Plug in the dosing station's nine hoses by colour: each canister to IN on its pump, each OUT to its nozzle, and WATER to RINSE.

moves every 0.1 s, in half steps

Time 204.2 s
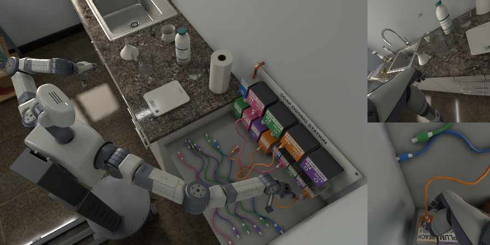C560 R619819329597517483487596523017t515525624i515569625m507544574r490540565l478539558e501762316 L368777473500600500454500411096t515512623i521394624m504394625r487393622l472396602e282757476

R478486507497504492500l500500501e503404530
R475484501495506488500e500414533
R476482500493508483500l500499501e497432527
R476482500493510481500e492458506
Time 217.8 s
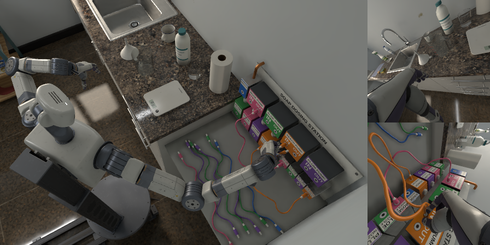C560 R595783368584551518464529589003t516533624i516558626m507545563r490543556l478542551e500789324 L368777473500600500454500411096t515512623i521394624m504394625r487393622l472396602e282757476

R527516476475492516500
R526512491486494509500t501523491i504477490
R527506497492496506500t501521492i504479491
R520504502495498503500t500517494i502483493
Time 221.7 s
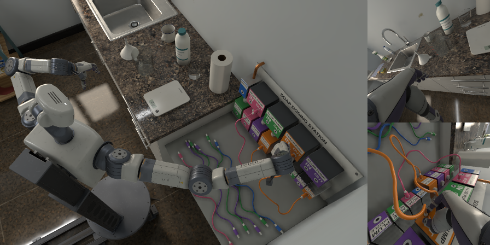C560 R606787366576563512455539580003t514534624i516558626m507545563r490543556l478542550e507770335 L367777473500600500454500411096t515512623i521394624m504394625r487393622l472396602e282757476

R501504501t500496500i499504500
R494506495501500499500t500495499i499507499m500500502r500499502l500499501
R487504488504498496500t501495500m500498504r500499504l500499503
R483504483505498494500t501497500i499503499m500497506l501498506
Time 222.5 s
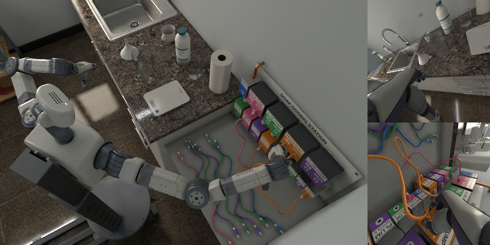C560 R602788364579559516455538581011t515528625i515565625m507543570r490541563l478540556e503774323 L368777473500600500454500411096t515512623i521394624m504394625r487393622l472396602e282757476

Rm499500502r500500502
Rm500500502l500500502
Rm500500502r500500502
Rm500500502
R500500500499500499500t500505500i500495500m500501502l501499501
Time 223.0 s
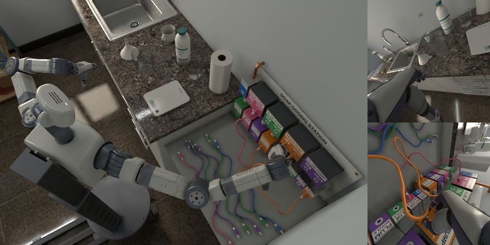C560 R602788364579559516455538580010t515529624i515565625m506543573r490541566l478540559e503774323 L368777473500600500454500411096t515512623i521394624m504394625r487393622l472396602e282757476

R499498501
Ri500495500
Rt500504500i501494500
Rt500504500i501495500
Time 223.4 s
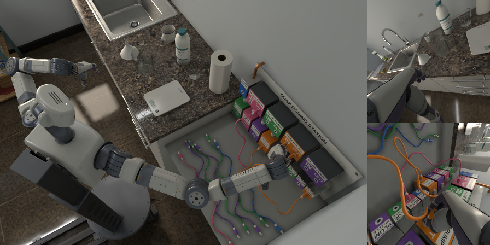C560 R602788364579559516455539580003t515534624i516559626m506544574r490541566l479539559e503774323 L368777473500600500454500411096t515512623i521394624m504394625r487393622l472396602e282757476

Rt500504500i501494500
Rt500505500i500497500
Rt500503500i500499499
Rt500507498i501491497m500500499r500500499
R501502501t501512496i502485495m500500497r500500497l500500498
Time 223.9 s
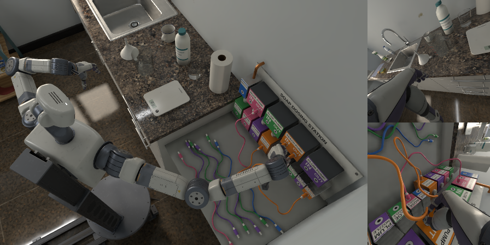C560 R602788364579559516455539580000t515538625i516557626m506544574r490541566l479539559e503774322 L368777473500600500454500411096t515512623i521394624m504394625r487393622l472396602e282757476

R504502504t502516494i504481493
R510502507m500500497r500500497l501500497
R515502508t502518493i503481492m500500497r500500497
R516504509i499481492m500500497l501501497
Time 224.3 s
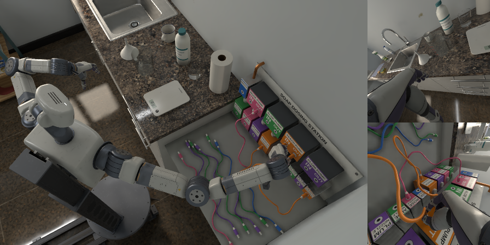C560 R603788364579559515455539580000t519538624i523554626m506544570r491541562l479539556e504773325 L367777472500600500454500411096t515512623i521394624m504394625r487393622l472396602e282757476

R518506510m500500497r499500497
R521508513m500500497r499500497l500500498
R521508516t500516494m500500497l500500498
R519506515m500500497r500501497l500500498
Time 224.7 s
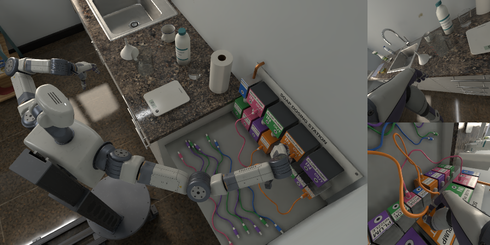C560 R605789365578560515455539580000t519540624i518553625m506544566r490540559l479540553e505772329 L367777472500600500454500411096t515512623i521394624m504394625r487393622l472396602e282757476

R515502513
Rm500501498r500501498l500501498
hold
hold
Rm500500499r500501499l500501499
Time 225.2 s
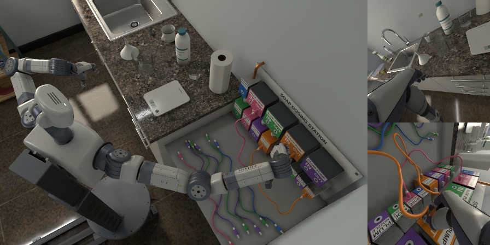C560 R605789365578560515454539580000t519540624i518552625m506545564r490541557l478541551e506772330 L367777472500600500454500411096t515512623i521394624m504394625r487393622l472396602e282757476

R509500508
R502498504
R494496500
R489494498
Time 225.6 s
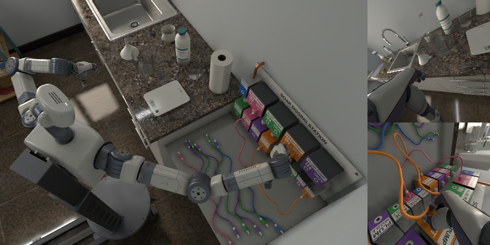C560 R605789365579560515455539580000t518540624i518552625m507545563r490542556l478542551e505772327 L368777473500600500454500411096t515512623i521394624m504394625r487393622l472396602e282757476

R487492496e493494469
Rt499514495i501487494r500501500
Rt500515494i502486494
hold
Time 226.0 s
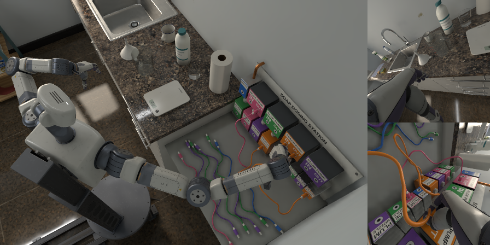C560 R604789364579559515455539580000t516541624i517550624m507545563r490543556l478542551e504772324 L368777473500600500454500411096t515512623i521394624m504394625r487393622l472396602e282757476

hold
hold
R496496499
hold
hold
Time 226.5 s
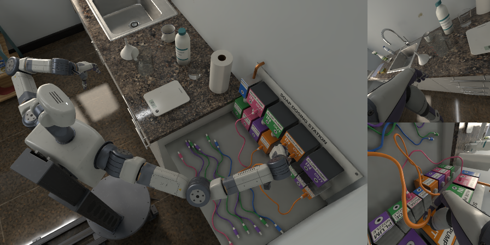C560 R604789364579559515455539580000t516541624i517549624m507545563r490543556l478542551e504772324 L368777473500600500454500411096t515512623i521394624m504394625r487393622l472396602e282757476

hold
hold
R493492499t500510496i501492496m500500502r500499501l500500501
R493490499t499497499i499505500m500499506r500499502l501499503
R493490499t499487501i498517501m500497507r500498505l501498507
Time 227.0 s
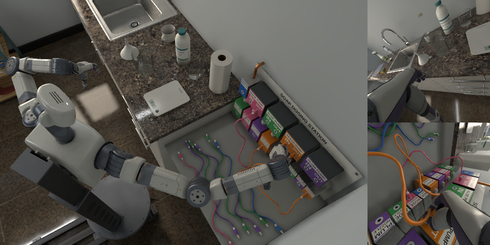C560 R604789364579560515455539580000t516540623i517551624m507544567r490542558l478541552e504772323 L368777473500600500454500411096t515512623i521394624m504394625r487393622l472396602e282757476

Rt499484501i498519501m500499508r500498509l500498505
Rt499485501i498518501l500499503
Rt499493500i499507500m500501504l500500502
Rt500499500i500501500
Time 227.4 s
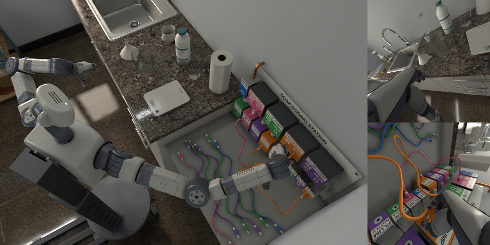C560 R603788364579559516455539580017t515524624i515570625m507543573r490540566l478539557e503772323 L368777473500600500454500411096t515512623i521394624m504394625r487393622l472396602e282757476

R500500500
R486486498l500500502e495504488
R472470499e490512481
R461468492501506501500e488532481
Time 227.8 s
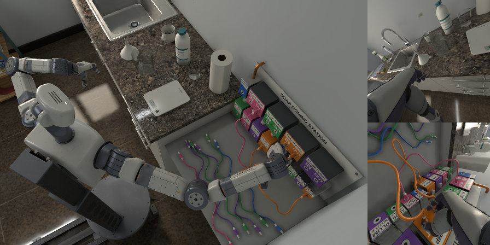C560 R600784364579559515455539580016t515525624i515569625m507543574r490540566l478539559e503773321 L368777473500600500454500411096t515512623i521394624m504394625r487393622l472396602e282757476

R458476481503512503500
R459484468504518504500
R458486460506524505500
R456494450509534508500
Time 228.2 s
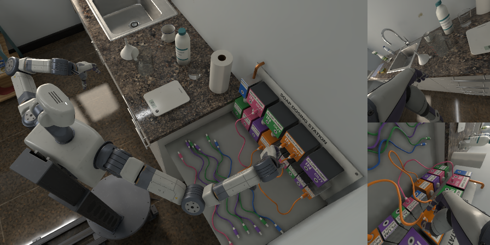C560 R591781357579561506466535587016t515525624i515569625m507543574r490540566l478539560e499784319 L368777473500600500454500411096t515512623i521394624m504394625r487393622l472396602e282757476

R457506437512546508500
R461518430513554509500
R468524428513556509500
R472530429513556506500
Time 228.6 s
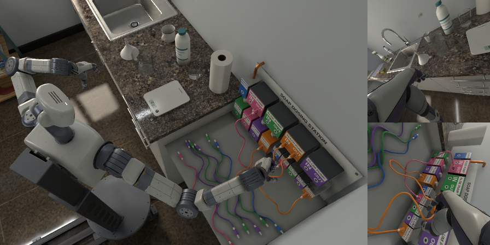C560 R583784344575565487494526596016t515525624i515569625m507543574r490540566l478539560e493798318 L368777473500600500454500411096t515512623i521394624m504394625r487393622l472396602e282757476

R475534429510554504500
R477542426509556505500
R482544427509556502500
R482554425510556501500
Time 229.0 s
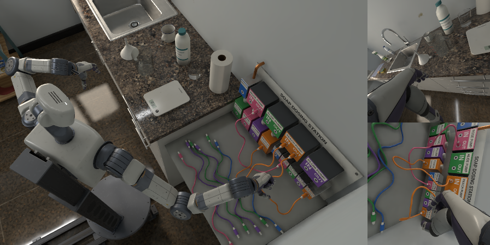C560 R578792329563569465531519593016t515525624i515569625m507543574r490540566l478539560e487809318 L368777473500600500454500411096t515512623i521394624m504394625r487393622l472396602e282757476

R481560422508556500500
R483566417507552498500
R482574415507550493500
R481582410507544490500
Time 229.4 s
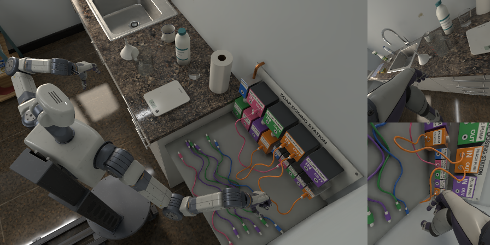C560 R573808309547570447567511574016t515525624i515569625m507543574r490540566l478539560e477820320 L368777473500600500454500411096t515512623i521394624m504394625r487393622l472396602e282757476

R481584408504536487500
R482584406502522483500
R484582410500508482500
R508580443501500484500
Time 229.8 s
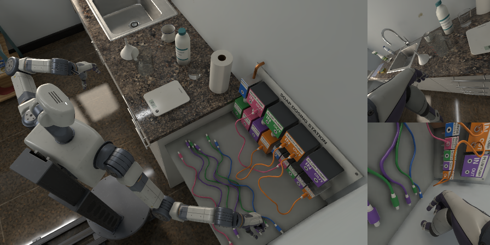C560 R569825290547566442577502564016t515525624i515569625m507543574r490540566l478539560e464830320 L368777473500600500454500411096t515512623i521394624m504394625r487393622l472396602e282757476

R548572494498498490500e500508518
R583554536e540490530
R600528557499498499500e564472533
R594506557
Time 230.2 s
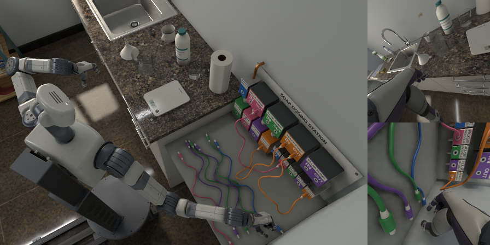C560 R586834296550565442576500565016t515525624i515569625m507543574r490540566l478539560e469829325 L368777473500600500454500411096t515512623i521394624m504394625r487393622l472396602e282757476

R579498549
R551498533
R525498517
hold
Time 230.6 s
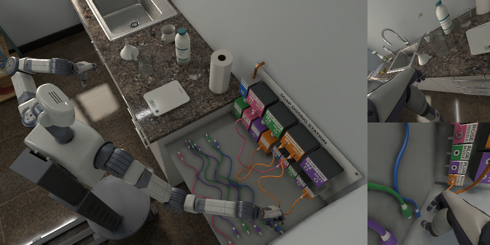C560 R595834302550564442576500565016t515525624i515569625m507543574r490540566l478539560e477824328 L368777473500600500454500411096t515512623i521394624m504394625r487393622l472396602e282757476

hold
R500498500
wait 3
R500502500500502500500
R503514503500506500500
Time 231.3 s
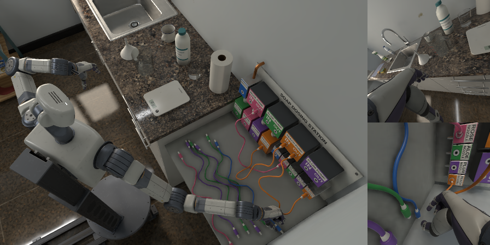C560 R595834301550564442576500565016t515525624i515569625m507543574r490540566l478539560e477824328 L368777473500600500454500411096t515512623i521394624m504394625r487393622l472396602e282757476

R504528504500512500500
R503534503
R501530501499504499500
R500522500
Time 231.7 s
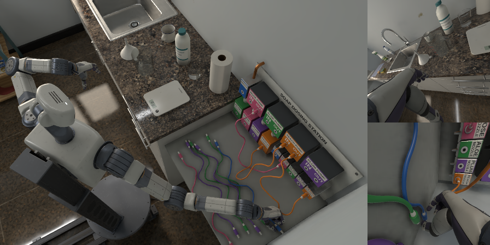C560 R595841302547564439579500561016t515525624i515569625m507543574r490540566l478539560e477825331 L368777473500600500454500411096t515512623i521394624m504394625r487393622l472396602e282757476

R500514500
hold
hold
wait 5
R500502500t500505500i500496500
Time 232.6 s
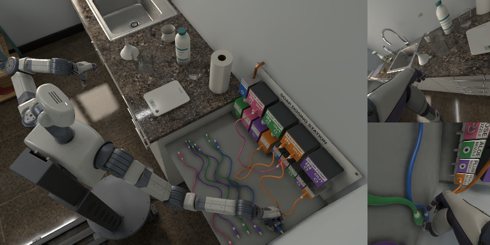C560 R595842302547564439579500561015t515525624i515569625m507543574r490540566l478539560e477825331 L368777473500600500454500411096t515512623i521394624m504394625r487393622l472396602e282757476

R499504499
Rt500505500i500496500
Rt500505500i500495500
hold
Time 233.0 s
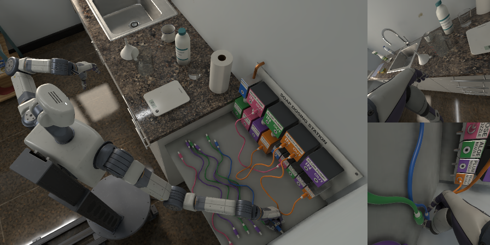C560 R595842302547564439579500561009t514530624i515565625m507543574r490540566l478539560e476826331 L368777473500600500454500411096t515512623i521394624m504394625r487393622l472396602e282757476

Rt501505500i501495500
Rt501505500i501494500
Rt501505500i501494500
Rt500502499i500496499
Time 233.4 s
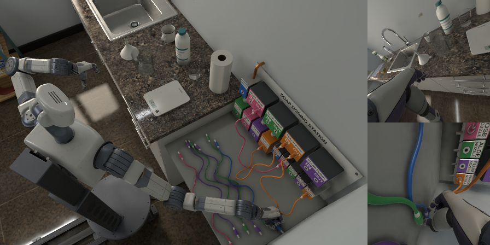C560 R595842302547564439579499561004t515534625i515562627m507543574r490540566l478539560e476826331 L368777473500600500454500411096t515512623i521394624m504394625r487393622l472396602e282757476

R500500500t501513496i502486495m500500499r500500499l501500499
R500478500t502522492i504476491m500500497r500500497l501500497
R496450502500498500500t503528489i505471488
R484424509500492497500t503521493i504479493m500500497r500500497e501498493
